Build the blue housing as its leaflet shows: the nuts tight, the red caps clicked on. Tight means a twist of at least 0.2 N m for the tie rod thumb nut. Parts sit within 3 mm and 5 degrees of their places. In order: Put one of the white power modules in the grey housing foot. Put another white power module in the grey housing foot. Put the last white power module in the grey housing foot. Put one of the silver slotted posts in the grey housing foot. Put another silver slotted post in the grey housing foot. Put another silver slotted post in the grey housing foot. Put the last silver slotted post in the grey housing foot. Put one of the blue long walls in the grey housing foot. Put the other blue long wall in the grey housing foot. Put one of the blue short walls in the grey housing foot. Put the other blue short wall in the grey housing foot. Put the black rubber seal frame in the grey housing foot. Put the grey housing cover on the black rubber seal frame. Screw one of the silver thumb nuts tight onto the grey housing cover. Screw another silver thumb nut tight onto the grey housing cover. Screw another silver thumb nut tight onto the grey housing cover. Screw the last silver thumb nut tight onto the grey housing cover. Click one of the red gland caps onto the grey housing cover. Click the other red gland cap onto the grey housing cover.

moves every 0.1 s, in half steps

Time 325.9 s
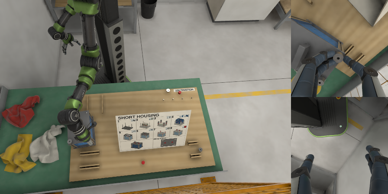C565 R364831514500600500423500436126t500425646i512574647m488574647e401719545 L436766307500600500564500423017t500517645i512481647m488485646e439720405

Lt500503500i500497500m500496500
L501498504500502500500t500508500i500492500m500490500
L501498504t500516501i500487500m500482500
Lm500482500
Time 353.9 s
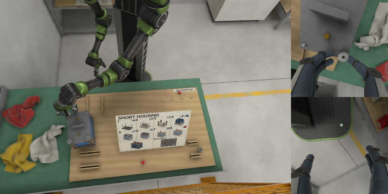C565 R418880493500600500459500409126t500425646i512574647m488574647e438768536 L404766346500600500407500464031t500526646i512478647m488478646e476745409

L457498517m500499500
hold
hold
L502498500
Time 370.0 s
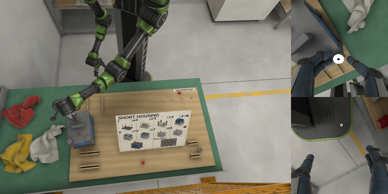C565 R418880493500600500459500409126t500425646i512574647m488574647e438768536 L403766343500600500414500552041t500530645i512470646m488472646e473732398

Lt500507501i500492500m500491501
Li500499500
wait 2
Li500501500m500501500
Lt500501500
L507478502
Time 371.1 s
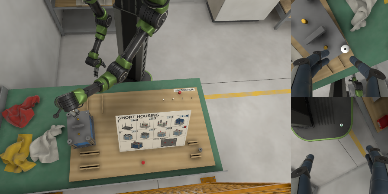C565 R418880493500600500459500409126t500425646i512574647m488574647e438768536 L412757345500600499411500546050t500534646i512467646m488467647e475734398

L633496532500462502500
L637508533500462500500
L637516531500460500500
L635524531500462500500
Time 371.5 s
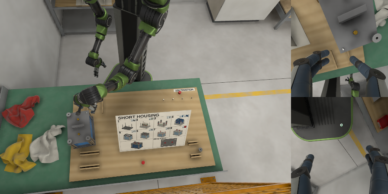C565 R418880493500600500459500409126t500425646i512574647m488574647e438768536 L435758350499600499403499524050t500534646i512467646m488467647e489750405

L633530532500462500500
L633534530500462500500
L633536530502462500500
L632536528502464500500
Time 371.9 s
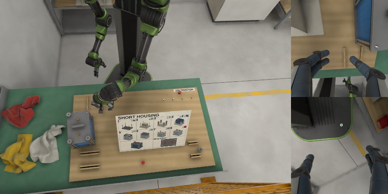C565 R418880493500600500459500409126t500425646i512574647m488574647e438768536 L457764355498600498400498502050t500534646i512467646m488467647e503762415

L632536526501466498500
L633534522500468498500
L631532516500470498500
L632530512500470498500
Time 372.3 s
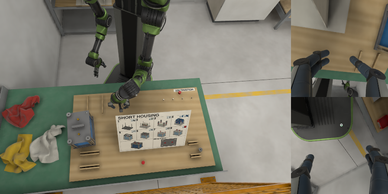C565 R418880493500600500459500409126t500425646i512574647m488574647e438768536 L480770358498600498401498483050t500534646i512467646m488467647e514769425

L634528509501470498500
L633528507501470498500
L635526507500472500500
L635526505500472498500
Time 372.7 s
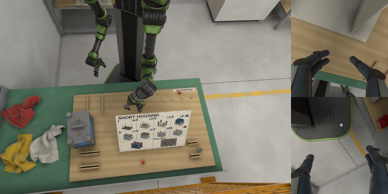C565 R418880493500600500459500409126t500425646i512574647m488574647e438768536 L503775359499600498406498466050t500534646i512467646m488467647e522772433

L635524505500474498500
L633524505500474498500
L633524505500474498500
L635522505500476498500
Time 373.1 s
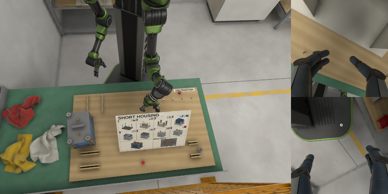C565 R418880493500600500459500409126t500425646i512574647m488574647e438768536 L527779359499600498413498451050t500534646i512467646m488467647e528773438

L635520505500476498500
L635520505500478498500
L635520505500478498500
L635518505498480499500
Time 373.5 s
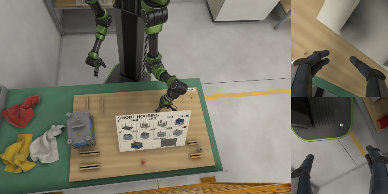C565 R418880493500600500459500409126t500425646i512574647m488574647e438768536 L550783360499600498420498440050t500534646i512467646m488467647e533773439

L636516502498480499500
L635512498500484498500
L635510490500486498500
L634506484500490498500
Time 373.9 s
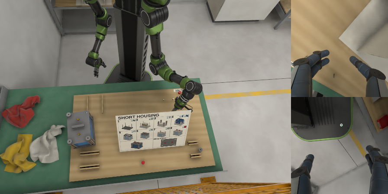C565 R418880493500600500459500409126t500425646i512574647m488574647e438768536 L574785359499600497426497433050t500534646i512467646m488467647e541771435

L635504478500492498500
L634502476
L632498475501498498500
L632496477501502498500
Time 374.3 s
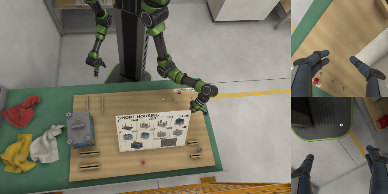C565 R418880493500600500459500409126t500425646i512574647m488574647e438768536 L597786355500600498428498431050t500534646i512467646m488467647e553765427

L632492477501504498500
L633490479501508498500
L631488481501510498500
L624486485501512498500
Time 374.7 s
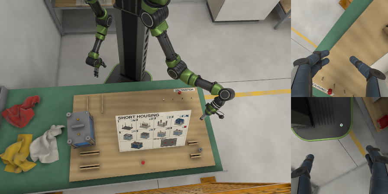C565 R418880493500600500459500409126t500425646i512574647m488574647e438768536 L620785351500600499425499434050t500534646i512467646m488467647e569754419

L614484487500514500500
L597482491500514500500
L579484495500514500500
L553488500
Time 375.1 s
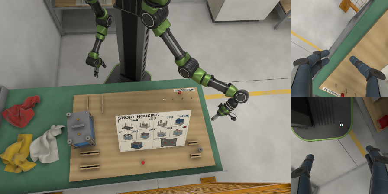C565 R418880493500600500459500409126t500425646i512574647m488574647e438768536 L637783349499600500420499441050t500534646i512467646m488467647e583739413

L527492500
L508496500500502498500
hold
hold
hold
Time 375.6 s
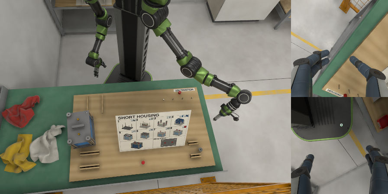C565 R418880493500600500459500409126t500425646i512574647m488574647e439768536 L639783349500600500419500442050t500534646i512467646m488467647e585735412

hold
hold
L495496503
hold
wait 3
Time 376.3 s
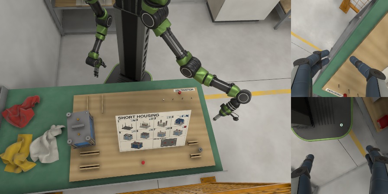C565 R418880493500600500459500409126t500425646i512574647m488574647e438768536 L639782349500600500419500442050t500534646i512467646m488467647e585736412

B499501499
B495505492
B487513480
B478523467
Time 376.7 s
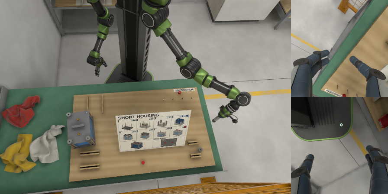C565 R422881497500600500455500410126t500425646i512574647m488574647e442768538 L636782344500600500416500445050t500534646i512467646m488467647e586736410

B470533455
B463540445
B459545437
B457548433
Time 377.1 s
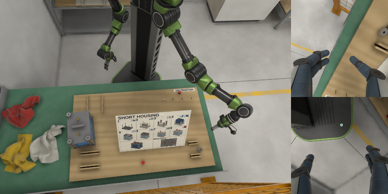C565 R446880514500600500441500419126t500425646i512574647m488574647e470768550 L632782328500600499409499460050t500534646i512467646m488467647e592736402

B456549431
B457548432
B460545436
B464540444
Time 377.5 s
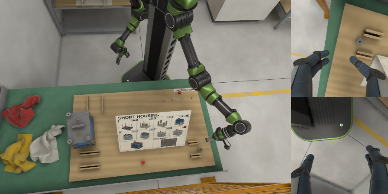C565 R475880527500600500427500432126t500425646i512574647m488574647e506768559 L622782309499600500402499478050t500534646i512467646m488467647e596736389

B470532454
B477524465
B486515478
B494506491
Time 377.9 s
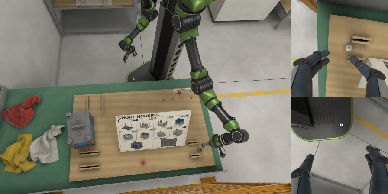C565 R489880532499600500421500439126t500425646i512574647m488574647e527768560 L616782301499600500401499487050t500534646i512467646m488467647e598736382

hold
hold
hold
hold
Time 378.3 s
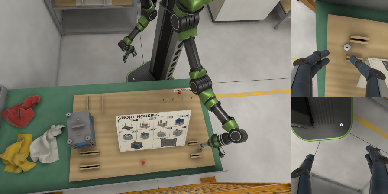C565 R488880532500600500421500439126t500425646i512574647m488574647e527768560 L615782301500600500401500487050t500534646i512467646m488467647e598736382

hold
hold
hold
hold
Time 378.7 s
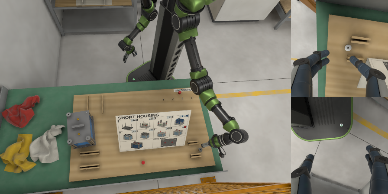C565 R489880532500600500421500439126t500425646i512574647m488574647e527768561 L616782301500600500401500487050t500534646i512467646m488467647e598736382

L478490493500502500500
L460488485500504500500
L452500481500506500500
L458518486500506500500
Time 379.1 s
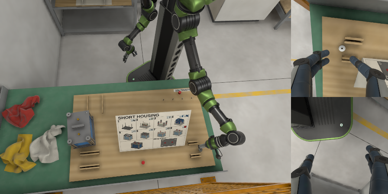C565 R489880532500600500421500439126t500425646i512574647m488574647e527768561 L610782299500600500401500489050t500534646i512467646m488467647e596735381

L475532493
L487536498
L497530503
L500520503
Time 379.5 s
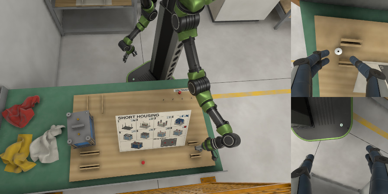C565 R489880532500600500421500439126t500425646i512574647m488574647e527768561 L607788298500600500400500490050t500534646i512467646m488467647e594735380

hold
hold
hold
L501514501t500495500i500504500m500504500
L501528501i500505500m500505500
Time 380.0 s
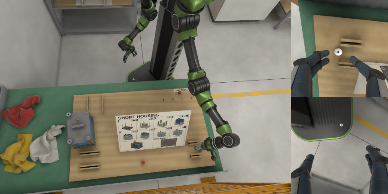C565 R489880532500600500421500439126t500425646i512574647m488574647e527768561 L607789298500600500400500490049t500534646i512467646m488468647e594735380

L501542501t500494500i500505500m500505500
L500544503t500494500i500505500m500505500
L500540503t500494500i500505500m500505500
L500530503t500494500i500505500m500505500
